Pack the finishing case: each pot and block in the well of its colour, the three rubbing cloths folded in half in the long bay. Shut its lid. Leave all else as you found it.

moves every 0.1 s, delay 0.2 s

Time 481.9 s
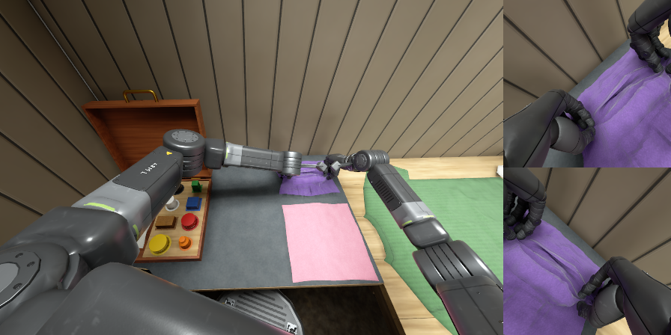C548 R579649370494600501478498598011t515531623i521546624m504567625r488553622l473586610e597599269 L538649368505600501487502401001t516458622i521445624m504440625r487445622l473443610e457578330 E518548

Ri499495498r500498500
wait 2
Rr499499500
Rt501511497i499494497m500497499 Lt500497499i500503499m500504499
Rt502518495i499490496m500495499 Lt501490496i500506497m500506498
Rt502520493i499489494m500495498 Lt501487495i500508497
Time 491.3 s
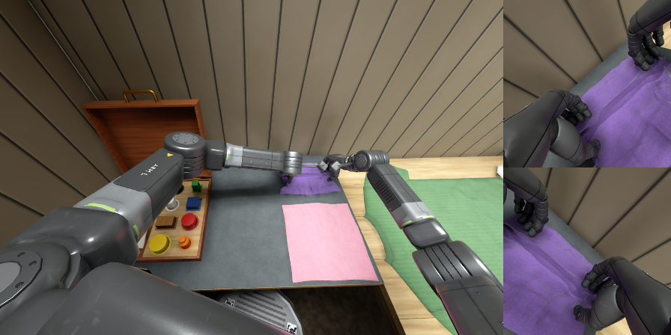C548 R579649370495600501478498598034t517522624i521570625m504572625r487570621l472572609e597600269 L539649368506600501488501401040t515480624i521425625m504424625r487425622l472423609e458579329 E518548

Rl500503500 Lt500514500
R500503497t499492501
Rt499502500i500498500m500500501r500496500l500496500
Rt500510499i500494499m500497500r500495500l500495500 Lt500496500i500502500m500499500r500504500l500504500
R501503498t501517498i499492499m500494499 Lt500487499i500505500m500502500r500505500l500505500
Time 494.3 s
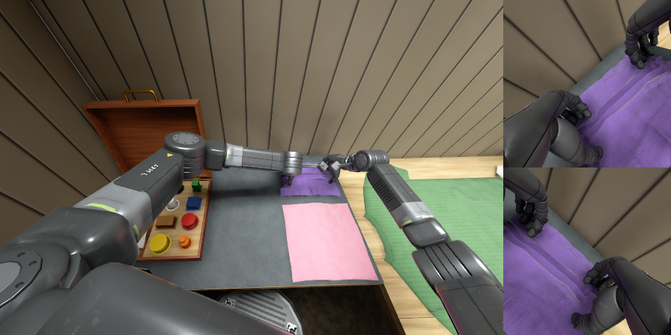C548 R579649370495600500478499598053t515512624i521577625m504584625r487578621l473580609e597600270 L539649368505600500488501401050t515488625i521426625m504420625r487422622l473420609e458579330 E518548

Rt499496500i500507500r500506500l500506500 Lt500507499i500487500m500491500r500489500l501493500
Rm500502500 Lt500506500m500491501
Rt499497500 L499501499t500506500m500492501l500496499
Lt500506500m500493501
Rm500502501 Lt500505500m500493501
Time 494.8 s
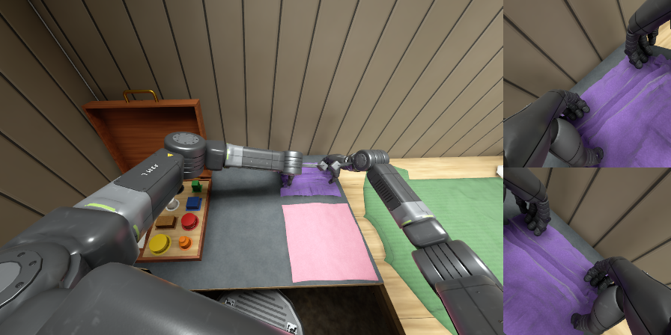C548 R579649370495600500478499598057t515511624i521583625m504583625r487583621l472586609e597600269 L539649368505600500488501401061t515491624i521414625m504416625r487412622l473413610e458579329 E518548

Rm500501500 Lm500493501
Rt499497500
Rt499494500i500503500m500503500r500503500l500502500 Lt500504500i500498500m500490500r500498500l500497499
L499502500
R501503498t499493499l500502500 Lm500491500
hold
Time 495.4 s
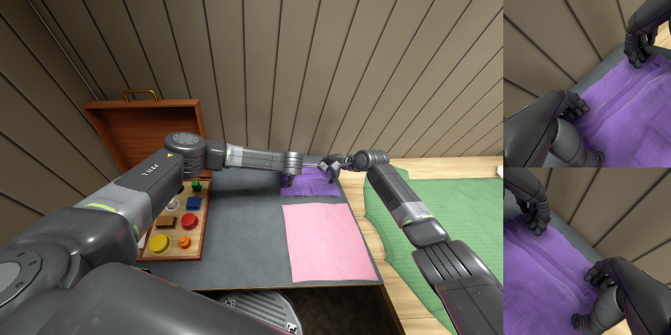C548 R579649370495600500478499598060t515510624i521584625m504585625r487585621l472587609e597600269 L539649368505600501488501401071t515497624i521411625m504412625r487411622l473409609e458579329 E518548

Rt499490499i500503500m500503500r500503500l500502499 Lt500504500i500497500m500493500r500497500l500498499
Rt499490500m500504500
Rt499491500i500502500 Lm499494500
Rt499491500 Lm499498500
Rt499490499i500502500m500503500r500503500l500506498 Lt500507499i500498500m499497500r501498500l499496498
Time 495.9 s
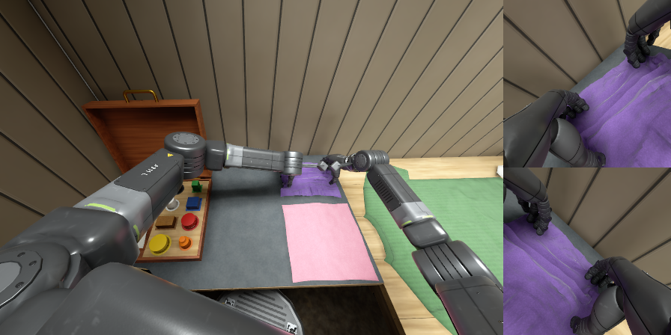C548 R579649370494600501478498598067t515506624i521588625m504588625r487589621l473588610e597600269 L539649368506600500488501401078t515499625i521408625m504403625r487407622l473407608e458579329 E518548

Rt499489499m500502500
Ri500502500 Lt500506499i500498500m500498501
L499502499
R500503498t500495500i500503500m499504501r500502500l500502499 Lt500505499i500497500m500497500r500497500l499494498
Rt501496500 L499503499m500497500
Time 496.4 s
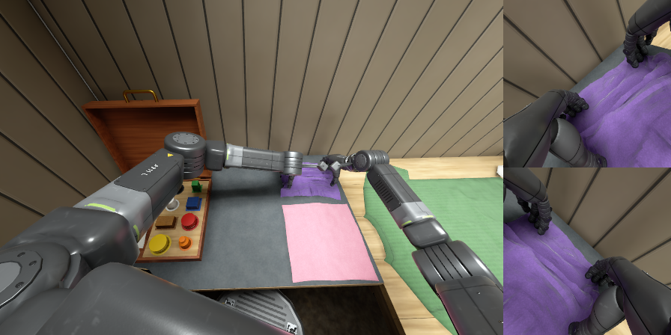C548 R579650370494600501478498598079t514497624i521591625m504591625r487592621l473593608e597600269 L539649368506600501488501401085t515504624i521405625m504401625r488405622l473407608e458579329 E518548

Rt501495500i500504500m499507501r500504500l499504498 Lt500505500i500496500m500495500r500496500l499494497
Ri500503500m500508500 L499502499m500495500
Rt501498500m500509500 Lm500494500
Rt501500500m500509500 Lt500501500
Rt501498499i500503500m500511500r501503500l499505498 Lt501503499i500498500m500492500r500497500l500495497
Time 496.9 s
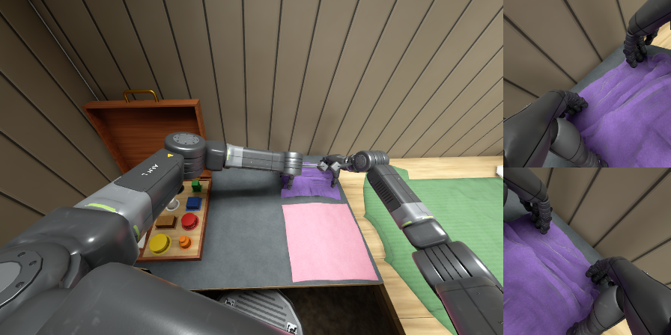C548 R579650370495600501478498598086t515492624i521595625m504592625r487596622l473593608e597600269 L539650368506600501488502401093t515509624i521400625m504401625r488401622l472404606e458579330 E518548

R500502499t501499499 Lm500491500
Rt501497499i500504500m500513499r500504500l500506497 Lt501504498i500497499m500489499r500496500l499494497
Rm500511499r500503500l500504498 Lt500501499m501489499l499494497
Rt500497500 Lt499499501m501490499
R500502500 Lm500491499
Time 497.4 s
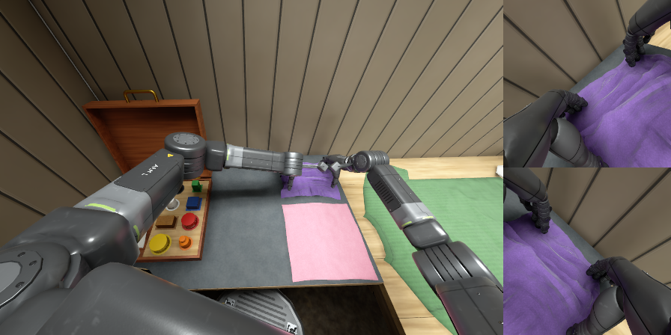C548 R579650370495600501478498598093t515492623i521599625m504601625r488599622l472598606e597600269 L539650368506600501488502401096t516512623i521398625m504398626r488397622l473402605e458579330 E518548

R500502499m499501500
R500503498t500499500m499500501 Lm500495499
Rt500501500i500499500m500501500r500499500l500499501 Lt500498501m500498500
R500502498t500507502i500497501m500498501r500496500l500497501 Lm500499500
Rt500512502i500495501m500496500 Lm500501500
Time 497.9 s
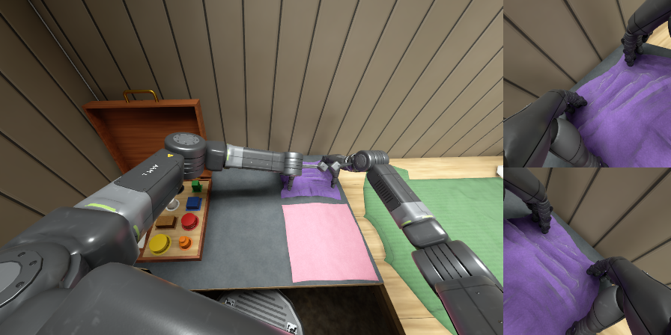C548 R579650370494600501478498598096t515491624i521601625m504607625r488601622l472601604e597600269 L539650368506600501488501401096t515512623i521396624m504390625r488396622l472397603e458579329 E518548

Rt500511502m500495501 L499502500m500502500
R500503499t500512502i500496501 Lm499503500
Rt500510502m500496501 Lt499498501m499503501
R500502499t500508501i500499500 Lm500504501
Rt500507501 Lt499497501m500505501
Ri500501499 Lm500506501
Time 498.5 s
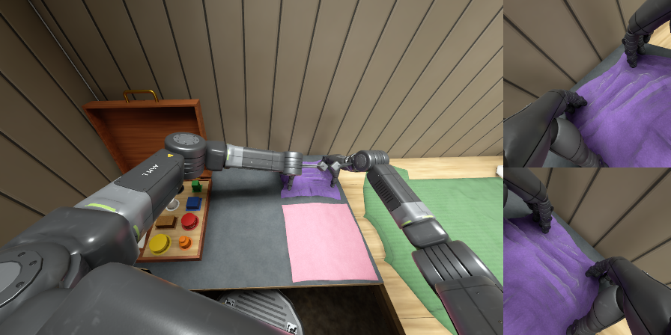C548 R579650370495600500478499598091t515495625i521595627m504605625r488597622l472598605e597600269 L539650368506600501488501401096t515512623i521396624m504391625r488396622l472397603e458579330 E518548

Rt500505501r500499500l500500501 Lm500507501
Rt500504501m500498500 Lt500496501m500507501
Rt500503500i500501500l500499501 Lm500508501
Rt500502500i500502500
R500501499501500500500t500501500 L498502499500500500500t500496501m500508501
R500500499503500500500r500499500 L498501498502500500500t500496501
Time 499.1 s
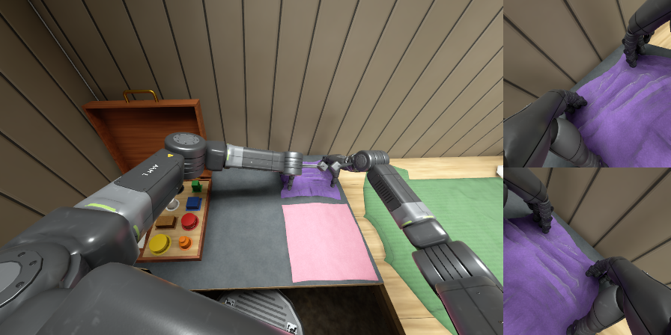C548 R579650370495600500478499598091t515495625i521596626m504605625r488597622l472597606e597600269 L539650368506600501488501401096t515511623i521396624m504393625r488396622l472397603e458579329 E518548

R500500498504500500500 L499500498503500500500t499495501
R500500498504500500500 L499500498504500500500m500503501
R500500498504500500500t500501500 L499500499505500500500m500497500
R500500498505500500500 L498500498505500500500t500496501m500495500
R500501498t500498500i500503500m500498500r500506500l500504498 L498501498
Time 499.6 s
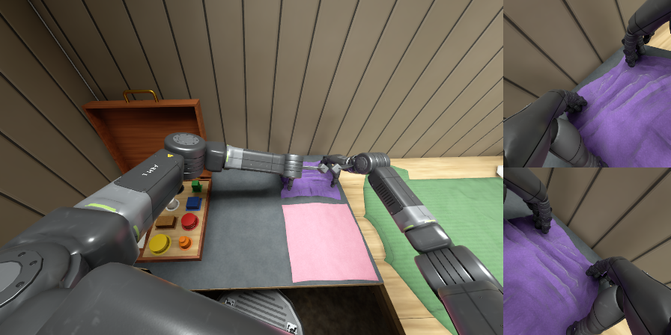C548 R579649370495600505478494597091t515494624i521598626m504603625r488596622l472597606e598601267 L539649368506600505488506401096t515511623i521396624m504400626r488396622l472397603e458579329 E518548

R500502498 L498502497
Rr500504500 L498502496t500496500
R501502497t500498500 L498502495
R501502496t500497499 L499502495
L499501495t500499500
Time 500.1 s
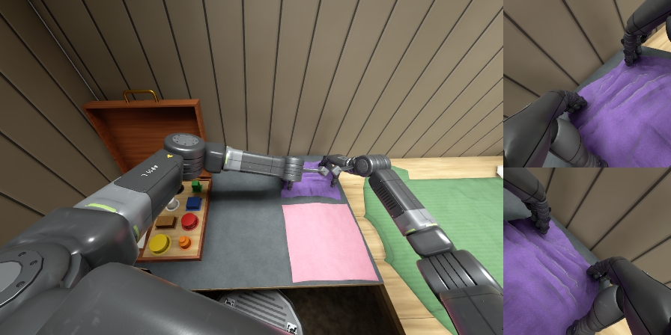C548 R579649370495600508478491597092t515494625i521601626m504601625r488601622l472600605e599602265 L539649367506600508488508401096t515508623i521396624m504396626r488396622l472397603e457580329 E518548

R501502496 L499501495t501499501
Rt500495499 L499501495
R500502496t500494498 L499502494
L499502494t501503499
R501502496t500493498 L499502493
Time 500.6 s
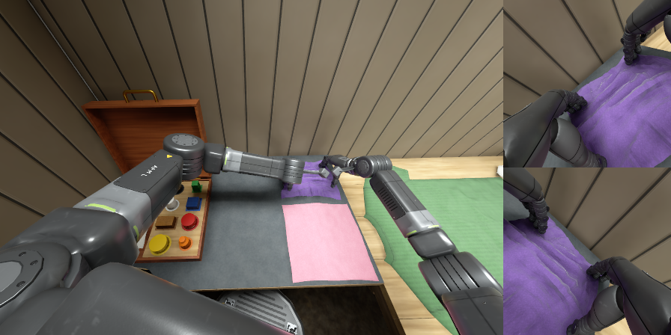C548 R580648369495599508478491597091t515496625i521601626m504601625r488601622l472600605e599602264 L539649365506600508488509401092t515503624i521396624m504396626r488396622l472397603e457580329 E518548

L500502493t502505499
R501502496t500492498 L500501493
L500501493
R501502496 L500501494
L500502494
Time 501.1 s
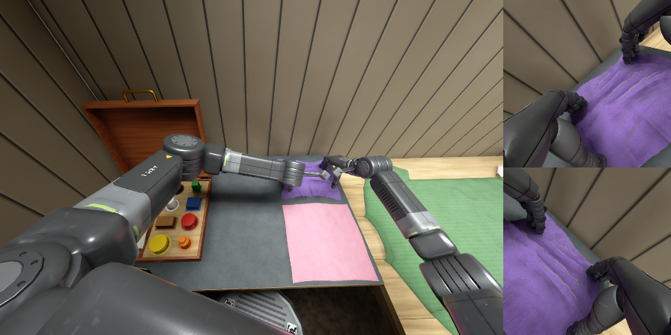C548 R580649368495599508478491597092t515494624i521601626m504601625r488601622l472600605e600602264 L538648363506599508488509401090t515501624i521396624m504396626r488396622l472397603e456580329 E518548

R501501496t500493498 L500502493
L500501493
R501502496 L500501493t502506499
Rt501496499 L499501494501500500500
L499502494
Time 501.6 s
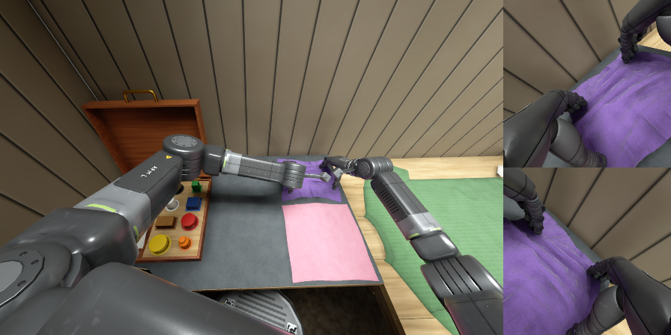C548 R580649367495600508478491597095t515491624i521601626m504601625r488601622l472600605e600603263 L538648361506599508488509401090t516501625i521396624m504396626r488396622l472397603e456581329 E518548

R501501496 L499502493
Rt501496499 L500502493
R500502496t501497499 L500502493
L500502493
Rt501497500
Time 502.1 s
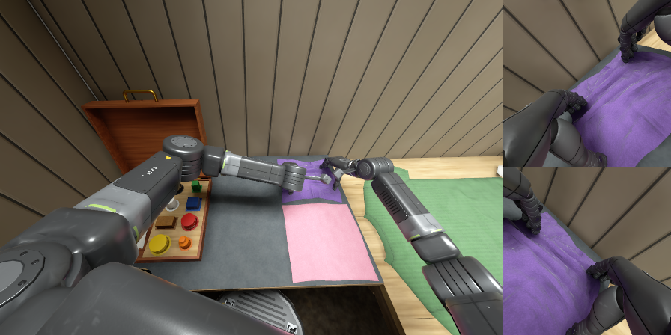C548 R580649367495600509478491597095t515491624i521601626m504601625r488601622l472600605e601603262 L538648359506599509488510401089t517501624i521396624m504396626r488396622l472397603e456581329 E518548

Rt501498500 L499501496
hold
Lt500505499
hold
L500501498
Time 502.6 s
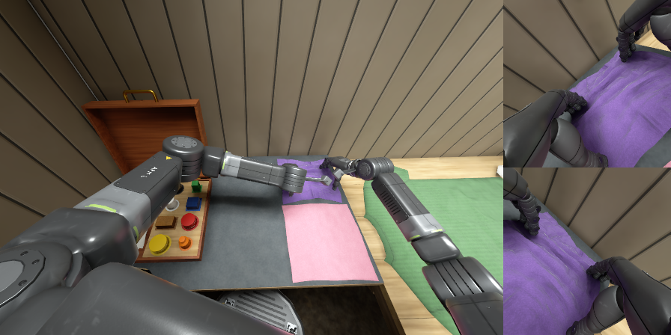C548 R580649366495600508478491597094t515493624i521601626m504601625r488601622l472600605e601603262 L538648358506599509488509401091t517503624i521396624m504396626r488396622l472397603e456581329 E518548

hold
Lt499503500
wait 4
Lt499504499
hold
hold
Rt502498500
hold
hold
Lt498503499
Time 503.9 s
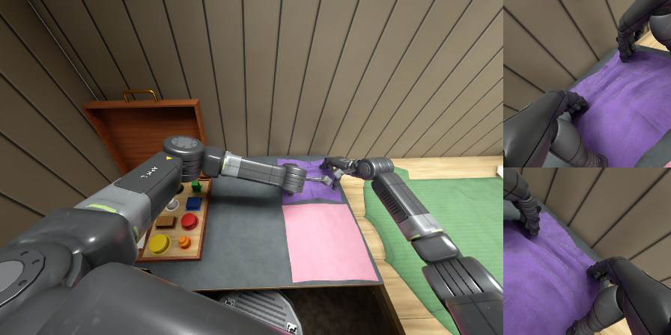C548 R580649367495600508478491597093t515493625i521601626m504601625r488601622l472600605e601603262 L538648358506599509488509401091t517503624i521396624m504396626r488396622l472397603e456581329 E518548

hold
R500502498
hold
Rt501497499
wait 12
Rt501498500
hold
hold
hold
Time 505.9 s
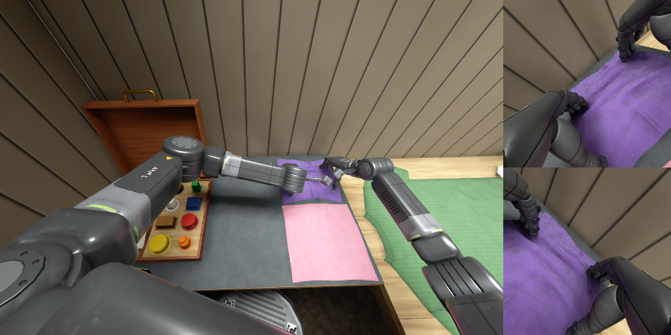C548 R580649367495600508478491597094t515493624i521601626m504601625r488601622l472600605e601603262 L539648358506599509488509401092t516503624i521396624m504396626r488396622l472397603e456581329 E518548

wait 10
Rt501497499
hold
hold
hold
hold
hold
hold
hold
Rt500498500
hold
hold
hold
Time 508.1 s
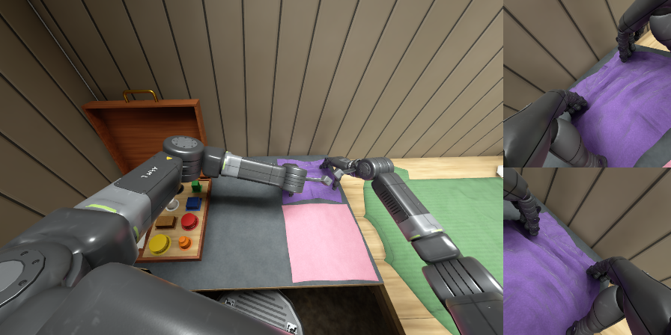C548 R580649367495600508478491597093t515493625i521601626m504601625r488601622l472600605e601603262 L539649358506599509488509401092t516503624i521396624m504396626r488396622l472397603e456581329 E518548

hold
hold
Rt501497499
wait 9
Rt500498500
hold
hold
hold
hold
hold
hold
hold
Rt501497499
hold
hold
hold
hold
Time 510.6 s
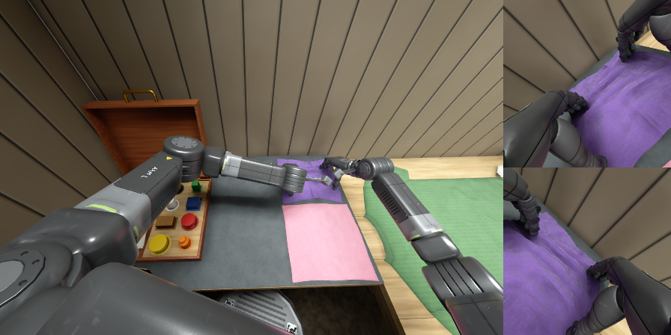C548 R580649367495600508478491597094t515493624i521601626m504601625r488601622l472600605e601603262 L539649358506599509488509401092t516503624i521396624m504396626r488396622l472397603e456581329 E518548

Lt499503499
hold
hold
hold
Lt499503500
hold
hold
Rt500498500
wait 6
Lt499503499
hold
hold
Rt501497499
hold
hold
hold
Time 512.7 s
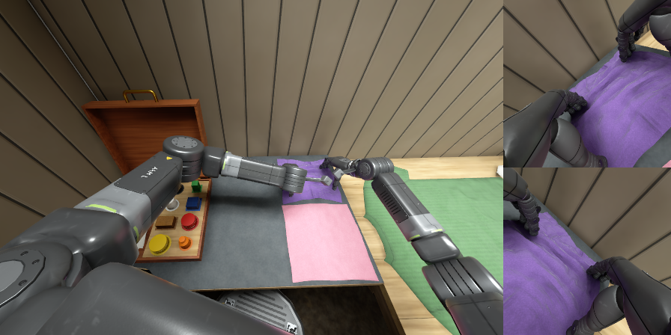C548 R580649367495600508478491597093t515493624i521601626m504601625r488601622l472600605e601603262 L539649358506599509488509401092t516503624i521396624m504396626r488396622l472397603e456581329 E518548

hold
hold
hold
hold
hold
hold
hold
hold
Rt501498500
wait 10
Rt500497499
hold
hold
hold
hold
hold
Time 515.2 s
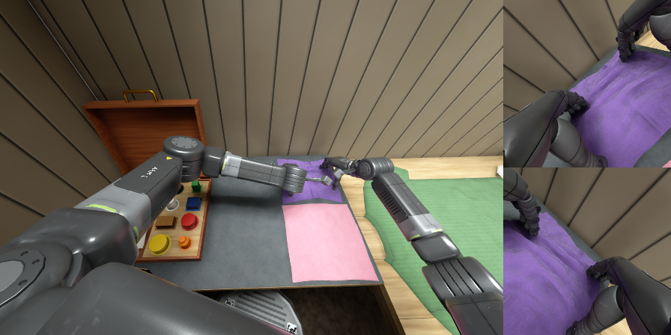C548 R580649367495600508478491597094t515493624i521601626m504601625r488601622l472600605e601603262 L539649358506599509488509401092t516503624i521396624m504396626r488396622l472397603e456581329 E518548

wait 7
Rt501498500
hold
hold
hold
R500501497 L499500498
R500500498 L499498498
R500499498t501497499 L499496498
R500497498t500500499i500498500m500497500r500497500l500498501 L499493499t499494503i500506501m500502500r500501500l500502501
R500495498t500507500i500493500m500491500r500492500l500493503 L499491500t500486502i500512501m500507500r500507500l500506503
R499494499t500513500i500490499m500488500r500488500l500490504 L499491500t500486501i500514501m500511500r500511500l500510505
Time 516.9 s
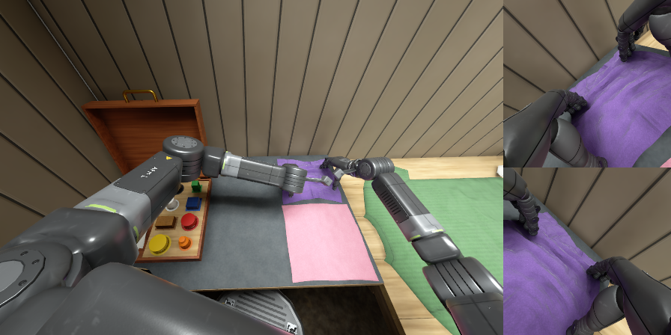C548 R580648366495600508478491597093t515493625i521601626m504601625r488601622l472600605e601603262 L538648358506599509488509401094t515505623i521396624m504396626r488396622l472397603e456581328 E518548

R499493500t500513500i500491499m500488500r500488500l500489503 L499492501t500494499i500512500m500511500r500510499l500511504
R499493500t500512500i500490500m500488500r500488500l500489501 L499492502t500495499i500511500m500511500r500510499l500512502
R499493500t499512500i500488500m500488500r500489500 L499493504499500500500t500492499i500511500m500512500r500511500l500511501
R499494500t500507500i500495500m500499500r500496500l500500498 L499495506t500497500i500505500m500512500r500512500l500505500
R499494501t501519497i500490499m500497499r500496500l500500499 L499497507499501500500t500497500i500504500m500505500r500505500l500503500
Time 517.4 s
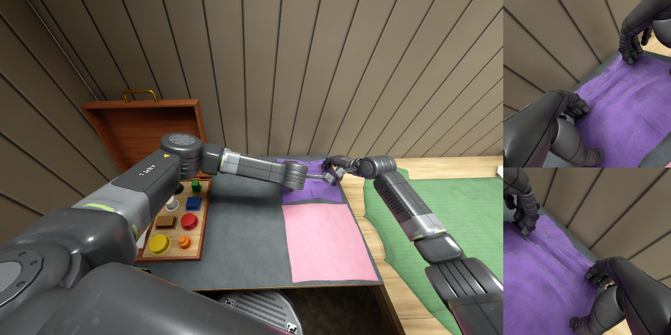C548 R580646366495599509478490597064t515508624i521588625m504586625r488585622l473583611e601602262 L538644358506599509488510401064t515492625i521415625m504410626r488409621l472413609e455580329 E518548

R499494502499501500500t500501500i500497500m500497500 L499498507499501500500t500497500m500505500r500505500l500502500
R499495503t500505500i500495500 L499499507499500500500t500497500r500503500
R499497504498500500500t499494501i500501500 L499499507499500500500t500499500i500502500m500502500
R499498504498500500500 L499499507498501500500t500494499i500504499m500503499
R499498504498501500500 L499499506t500499500i499500500m500500499
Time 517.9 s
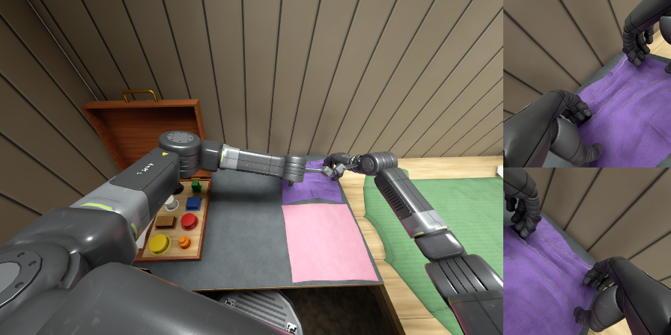C548 R580644367495600508479491597043t515520624i521576625m504578625r488578622l473580609e601601263 L538643362505600507487507401047t515485625i521422626m504422626r488421621l472420609e455578330 E518548

R499499504498501500500t500498500 L498499507499500500500i500499500
R498499504498500500500 L499499507499500500500m500499500
R498501504498500500500 L499499507499501500500
R499501504 L499499506499501500500e503496501
R499502502499500500500 L499500506
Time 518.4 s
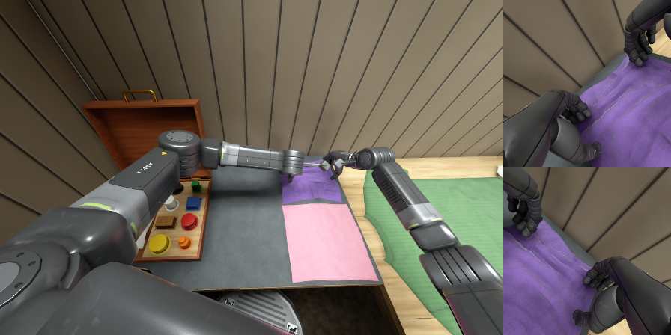C548 R580644370494600504480495598046t515517624i521577625m504577625r488578622l473580609e599599267 L538643366505600504486504401045t515483625i521423625m504423625r488422621l472420609e455578330 E518548

R499503501 L499502506499500500500
R500504500 L499504504
R500503499 L500505502
R499503499 L499505500
R499503499 L499505499
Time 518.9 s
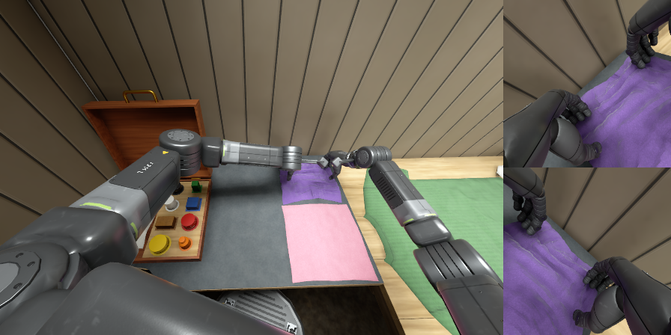C548 R580646371494600502480497598046t515517624i521577625m504577625r488578622l473580609e597599269 L538645369505600502486502401045t515483625i521423625m504422625r488422621l472420609e456578330 E518548

R499502499 L499504500
hold
L500500499
hold
hold
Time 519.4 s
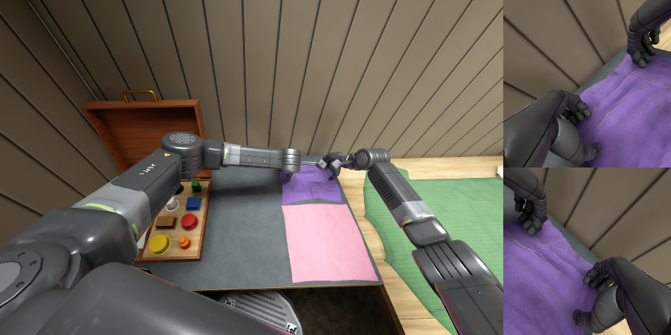C548 R580648371494600502480497598046t515517624i521577625m504577625r488578622l473580609e597599269 L538647370505600502486503401045t515483625i521423625m504422625r488422621l472420609e456579329 E518548

hold
R499501499 L499500499
R499503499 L499503499
R499505499 L499505499
R500506499 L499505499
R500505499 L499505499
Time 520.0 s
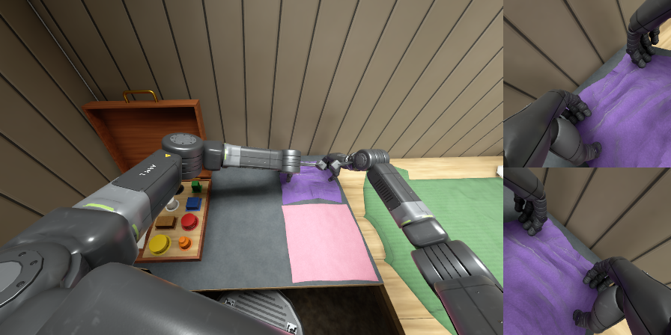C548 R580649371494600502480497598046t515517624i521577625m504577625r488578622l473580609e597600269 L538648370505600502486503401045t515483625i521423625m504422625r488422621l472420609e456580329 E518548

R499505499
L499504500t500501500
hold
R500504499 L499503500500500501500
hold
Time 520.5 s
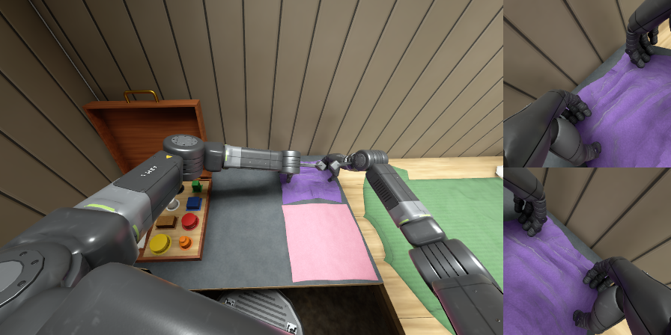C548 R580650372494600502480497598047t514516624i521577625m504577625r488578622l473580609e596600271 L538650370505600502485502401045t515483624i521423625m504422625r488422621l472420609e457580329 E518548

hold
Rt501501501
Lt501501500
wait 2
R500504498500500500500 L498502499500500500500
R500504498498500500500 L498502499498500500500
R499503499t501501500 L499502500t501501501
L499502500499500500500
